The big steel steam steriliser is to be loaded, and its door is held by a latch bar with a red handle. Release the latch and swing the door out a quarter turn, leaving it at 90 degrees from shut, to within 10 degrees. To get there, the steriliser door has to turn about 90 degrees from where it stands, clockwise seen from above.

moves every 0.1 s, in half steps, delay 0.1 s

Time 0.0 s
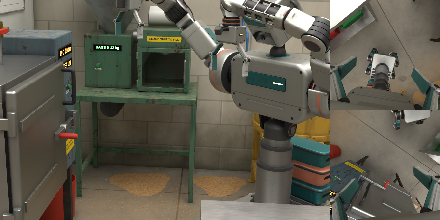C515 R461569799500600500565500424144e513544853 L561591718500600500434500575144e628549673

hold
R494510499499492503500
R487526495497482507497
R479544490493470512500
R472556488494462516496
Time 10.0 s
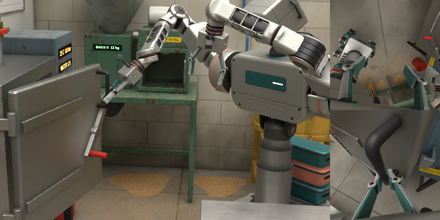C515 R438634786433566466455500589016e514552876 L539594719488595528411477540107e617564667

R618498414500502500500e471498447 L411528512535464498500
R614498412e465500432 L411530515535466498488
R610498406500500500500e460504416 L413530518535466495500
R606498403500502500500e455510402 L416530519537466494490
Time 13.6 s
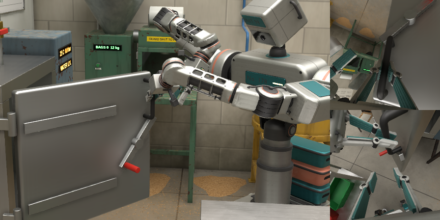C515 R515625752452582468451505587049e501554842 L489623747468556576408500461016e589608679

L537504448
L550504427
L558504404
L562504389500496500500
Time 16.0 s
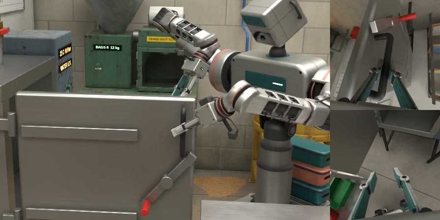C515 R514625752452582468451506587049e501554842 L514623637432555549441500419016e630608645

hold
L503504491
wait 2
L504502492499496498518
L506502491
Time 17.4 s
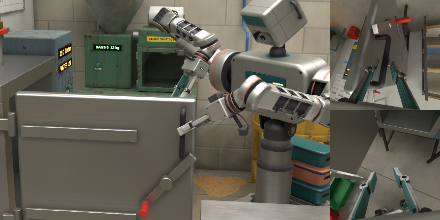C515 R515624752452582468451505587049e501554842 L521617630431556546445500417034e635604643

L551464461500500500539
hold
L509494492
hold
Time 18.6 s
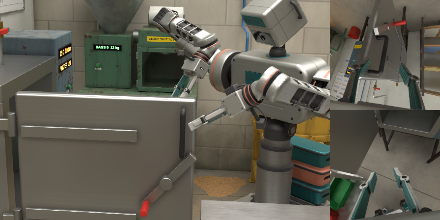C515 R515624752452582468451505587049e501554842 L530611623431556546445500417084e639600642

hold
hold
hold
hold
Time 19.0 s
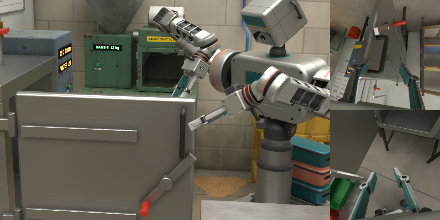C515 R515624752452582468451505587049e501554842 L530611623431556546445500417084e639600642

done
